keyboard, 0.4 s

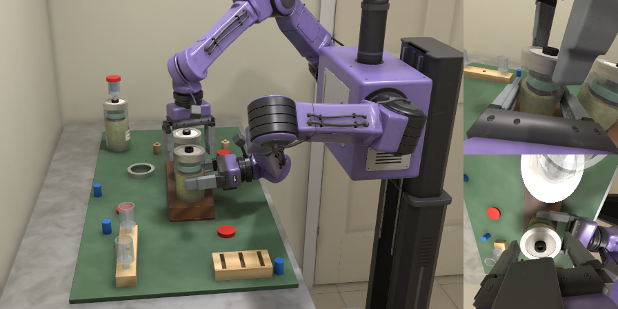R -97 564 1294, 0 100 0, 91 0 42, 92. L -99 630 1294, -99 10 -13, -13 0 99, 75. Base. Camera 735, 0 40 92, 100 -1 0

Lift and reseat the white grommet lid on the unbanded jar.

R> r6 L> z18
